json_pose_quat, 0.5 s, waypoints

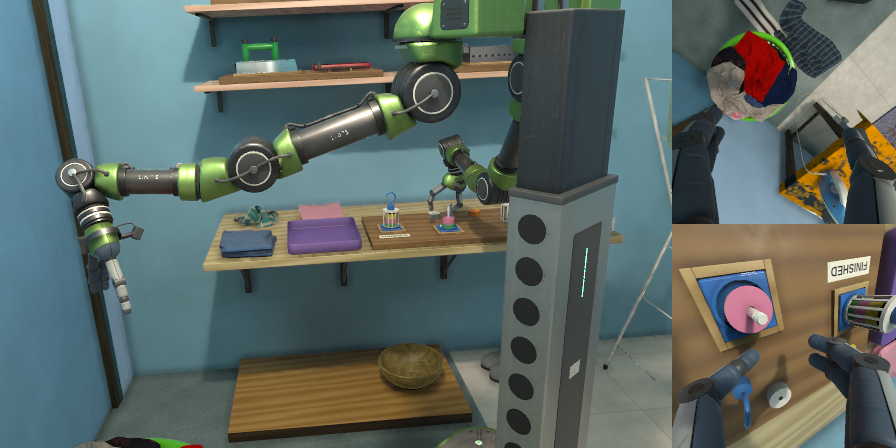R 563 -449 91, 31 30 -90, 61 67 43, 53, tips 0 -36 145, 12 35 147, -12 35 147. L 404 794 222, 0 0 -100, -100 0 0, 126, tips 0 75 145, 12 -74 147, -12 -74 147. Base. Camera -668 1106 676, 73 -62 -30, -66 -75 -4
{"right": {"position": [0.563, -0.449, 0.091], "rotation": [0.092, 0.355, 0.908, 0.202], "gripper": 0.053, "thumb": [0.000, -0.036, 0.145], "index": [0.012, 0.035, 0.147], "middle": [-0.012, 0.035, 0.147]}, "left": {"position": [0.404, 0.794, 0.222], "rotation": [0.001, -0.707, 0.707, 0.000], "gripper": 0.126, "thumb": [0.000, 0.075, 0.145], "index": [0.012, -0.074, 0.147], "middle": [-0.012, -0.074, 0.147]}, "base": [0.000, 0.000, 0.000]}

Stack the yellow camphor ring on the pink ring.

{"right": {"position": [0.625, -0.461, 0.093], "rotation": [0.239, 0.723, 0.617, 0.202], "gripper": 0.054, "middle": [-0.012, 0.034, 0.147]}, "left": {"position": [0.404, 0.795, 0.222]}}
